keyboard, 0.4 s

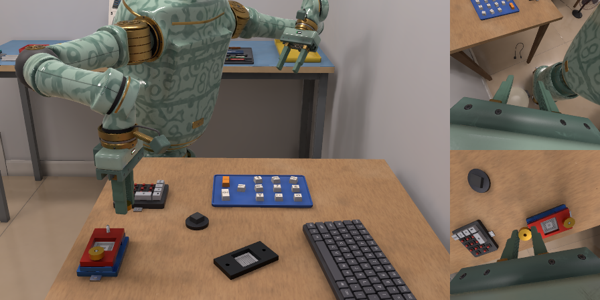R -186 448 784, -1 100 0, -18 0 -98, 25. L 192 353 1445, -42 76 -50, -77 0 64, 47. Base. Camera 531, 0 40 92, 100 0 0

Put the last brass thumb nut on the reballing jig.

R> a22 f14 s15 q1 x8
